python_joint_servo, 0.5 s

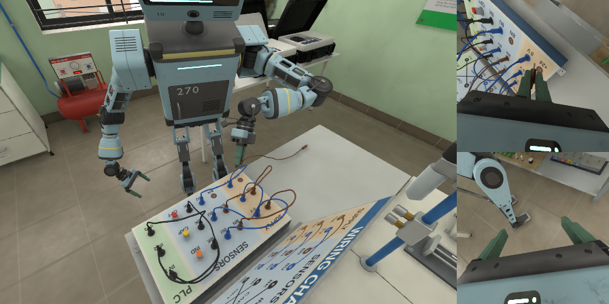R joints -6 31 -12 46 121 -53 34, 75 -374 481, 27 63 -73, 90 -44 -5, 110. L joints 95 41 -91 131 39 -71 136, 442 69 941, 53 -33 -78, -45 68 -59, 11. Torso joints 454. Base. Camera 952 -153 1512, -69 24 -69, 31 95 3
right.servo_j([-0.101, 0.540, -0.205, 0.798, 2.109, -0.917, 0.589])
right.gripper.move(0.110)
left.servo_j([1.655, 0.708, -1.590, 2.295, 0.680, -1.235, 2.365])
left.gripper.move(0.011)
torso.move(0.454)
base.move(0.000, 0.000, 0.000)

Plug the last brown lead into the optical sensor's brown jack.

right.servo_j([-0.101, 0.540, -0.204, 0.799, 2.109, -0.917, 0.589])
left.servo_j([1.853, 0.294, -1.768, 2.078, 0.718, -1.472, 1.992])
left.gripper.move(0.000)
